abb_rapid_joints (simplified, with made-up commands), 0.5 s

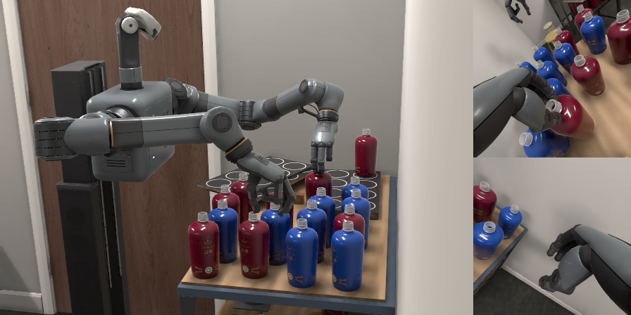R joints -32 101 36 120 84 -57 33, 522 -409 275, 0 0 -100, 100 0 0, 40, tips 17 18 124, 26 75 125, 6 75 124, -13 40 67. L joints 54 44 -31 94 94 -87 -41, 585 96 211, 0 0 -100, 3 100 0, 16, tips 17 -31 123, 25 -65 125, 6 -61 124, -13 -42 56. Torso joints 609. Base. Camera 756 -1727 803, -22 93 -29, 98 22 -3
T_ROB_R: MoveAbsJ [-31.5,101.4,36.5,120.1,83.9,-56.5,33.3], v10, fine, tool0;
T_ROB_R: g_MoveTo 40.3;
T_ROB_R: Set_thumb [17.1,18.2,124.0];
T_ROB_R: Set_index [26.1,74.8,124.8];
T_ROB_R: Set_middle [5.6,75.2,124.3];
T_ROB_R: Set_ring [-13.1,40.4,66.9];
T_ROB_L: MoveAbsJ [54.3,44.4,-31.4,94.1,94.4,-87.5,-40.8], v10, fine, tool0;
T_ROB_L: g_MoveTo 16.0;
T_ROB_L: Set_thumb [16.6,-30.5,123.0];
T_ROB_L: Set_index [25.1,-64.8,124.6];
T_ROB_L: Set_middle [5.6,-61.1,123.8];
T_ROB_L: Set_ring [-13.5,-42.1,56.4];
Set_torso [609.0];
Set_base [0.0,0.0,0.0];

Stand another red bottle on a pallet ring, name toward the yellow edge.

T_ROB_R: MoveAbsJ [-31.5,101.2,36.6,120.1,83.8,-56.6,33.3], v10, fine, tool0;
T_ROB_R: Set_thumb [17.2,18.0,124.0];
T_ROB_R: Set_index [26.2,75.0,124.8];
T_ROB_R: Set_middle [5.6,75.6,124.6];
T_ROB_R: Set_ring [-13.1,40.2,67.4];
T_ROB_L: MoveAbsJ [46.2,56.6,-26.3,107.0,80.8,-77.9,-6.8], v200, fine, tool0;
T_ROB_L: g_MoveTo 1.3;
T_ROB_L: Set_thumb [19.6,-55.1,114.0];
T_ROB_L: Set_index [24.1,-49.8,119.6];
T_ROB_L: Set_middle [5.6,-50.5,118.7];
T_ROB_L: Set_ring [-13.4,-42.2,56.3];
